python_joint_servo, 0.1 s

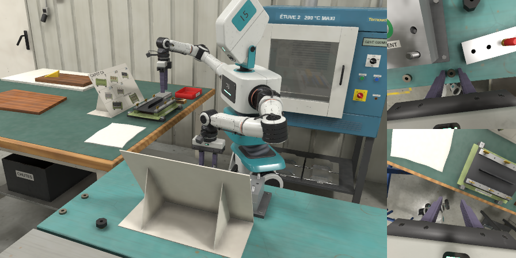R joints 136 68 -115 103 -70 105 -125, 400 -381 1123, 0 0 -100, -37 -93 0, 57. L joints 91 72 -101 135 -96 83 -60, 315 275 913, 0 0 -100, 83 -55 0, 41. Torso joints 386. Base. Camera 675 1489 1622, -22 -90 -37, -97 23 1
right.servo_j([2.374, 1.191, -2.003, 1.791, -1.229, 1.825, -2.185])
right.gripper.move(0.057)
left.servo_j([1.594, 1.263, -1.754, 2.359, -1.681, 1.454, -1.054])
left.gripper.move(0.041)
torso.move(0.386)
base.move(0.000, 0.000, 0.000)

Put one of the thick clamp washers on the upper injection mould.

left.gripper.move(0.016)
